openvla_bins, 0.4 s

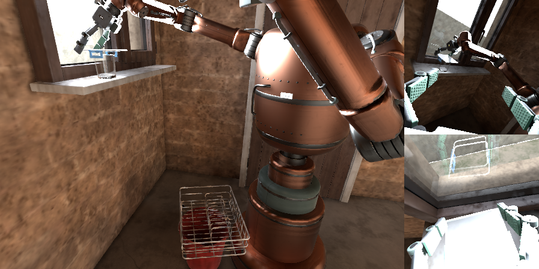R -463 -344 881, -68 66 34, 10 -37 92, 115. L 12 -342 532, -54 -25 80, 83 -33 45, 138. Camera 1182, 2 -93 -38

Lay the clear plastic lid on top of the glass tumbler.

127 134 132 128 128 128 204 128 128 128 128 128 128 255
